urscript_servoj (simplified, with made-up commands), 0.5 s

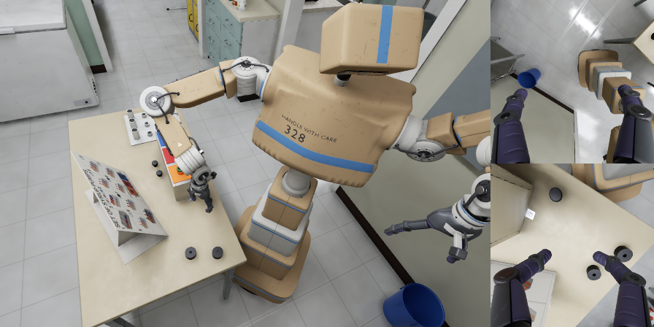R joints 76 48 -115 113 -61 -22 76, 276 -314 151, -1 -1 -100, 25 97 -1, 59, tips 0 -38 146, 0 38 146. L joints -9 146 26 126 -55 46 -110, 287 332 517, 0 0 -100, 0 -100 0, 126, tips 0 74 146, 0 -74 147. Torso joints 664. Base. Camera 719 -4 1093, -60 -20 -78, -43 90 10
right: servoj([1.3269, 0.8410, -2.0010, 1.9796, -1.0627, -0.3854, 1.3267])
right: rq_move(135)
right: set_thumb([0.000, -0.038, 0.146])
right: set_index([0.000, 0.038, 0.146])
left: servoj([-0.1501, 2.5511, 0.4554, 2.2008, -0.9526, 0.8104, -1.9170])
left: rq_move(0)
left: set_thumb([0.000, 0.074, 0.146])
left: set_index([0.000, -0.074, 0.147])
set_torso([0.664])
set_base([0.000, 0.000, 0.0000])

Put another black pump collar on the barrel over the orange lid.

right: servoj([1.2390, 0.3419, -2.0550, 1.4103, -0.9337, -0.2257, 0.7850])
left: servoj([-0.1443, 2.5521, 0.4555, 2.1982, -0.9557, 0.8188, -1.9207])
left: set_thumb([0.000, 0.075, 0.146])
set_torso([0.662])
set_base([0.000, 0.000, 0.0005])
